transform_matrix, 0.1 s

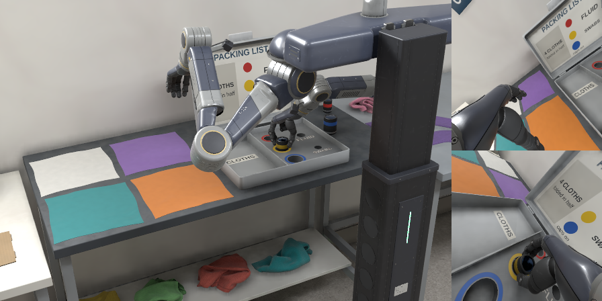R 375 62 54, 0 0 -100, 87 50 0, 33, tips 15 23 124, 24 72 125, 6 71 125, -10 43 56, -22 42 51. L 329 401 293, 0 0 -100, -100 0 0, 96, tips 15 12 123, 21 -106 124, 4 -106 125, -13 -107 122, -28 -104 102. Base. Camera -1157 969 924, 81 -37 -45, -43 -90 -3
right matrix: -0.499 0.866 0.000 0.375 0.866 0.499 0.002 0.062 0.002 0.001 -1.000 0.054; gripper: 0.033; thumb: 0.015 0.023 0.124; index: 0.024 0.072 0.125; middle: 0.006 0.071 0.125; ring: -0.010 0.043 0.056; little: -0.022 0.042 0.051
left matrix: 0.000 -1.000 0.001 0.329 -1.000 0.000 -0.001 0.401 0.001 -0.001 -1.000 0.293; gripper: 0.096; thumb: 0.015 0.012 0.123; index: 0.021 -0.106 0.124; middle: 0.004 -0.106 0.125; ring: -0.013 -0.107 0.122; little: -0.028 -0.104 0.102
base: 0.000 0.000 0.000

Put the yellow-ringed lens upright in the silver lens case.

right matrix: -0.500 0.866 0.001 0.375 0.866 0.500 0.003 0.062 0.002 0.002 -1.000 0.050; gripper: 0.018; thumb: 0.017 0.044 0.118; index: 0.022 0.060 0.123; middle: 0.006 0.062 0.122
left matrix: 0.000 -1.000 0.001 0.329 -1.000 0.000 0.000 0.401 0.000 -0.001 -1.000 0.293
